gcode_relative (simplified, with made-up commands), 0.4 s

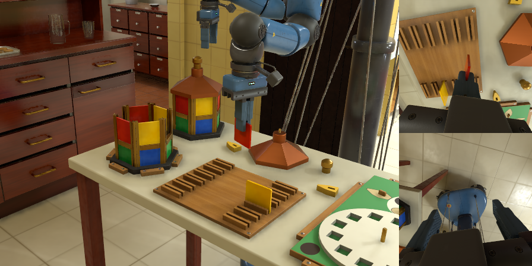R 449 -105 205, 0 0 -100, 0 -100 0, 94. L 170 534 143, -1 0 -100, -68 -74 0, 3. Base. Camera -34 1514 526, 28 -88 -38, -95 -31 1

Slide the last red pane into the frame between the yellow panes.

T2 G91 G1 X72.7 Y-15.4 Z20.2 A0.0 B0.0 C-16.3 S0.0
